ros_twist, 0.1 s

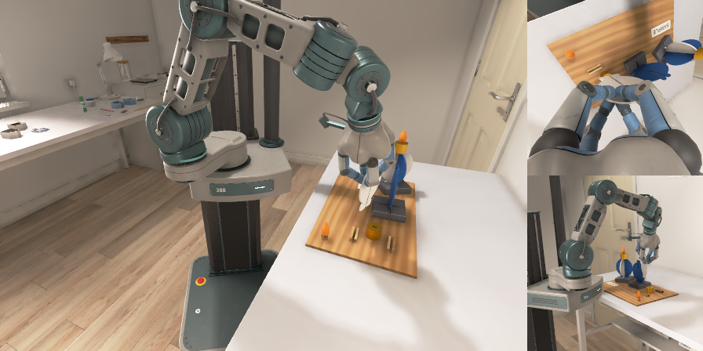R 320 329 197, -27 32 -91, 19 94 28, 4, tips 0 -12 157, 12 0 156, 0 11 157, -12 0 157. Base. Camera 846 27 503, -88 10 -47, 12 99 -1

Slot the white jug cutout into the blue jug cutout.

twist: {linear: {x: -0.064, y: 0.057, z: 0.065}, angular: {x: -0.05, y: -0.05, z: -0.67}}
gripper: {position: 0.000}
thumb: {thumb_x: 0.000, thumb_y: 0.000, thumb_z: 0.000}
index: {index_x: 0.000, index_y: 0.000, index_z: 0.000}
middle: {middle_x: 0.000, middle_y: 0.000, middle_z: 0.000}
ring: {ring_x: 0.000, ring_y: 0.000, ring_z: 0.000}
cmd_vel: {linear: {x: 0.000, y: 0.000}, angular: {z: 0.00}}
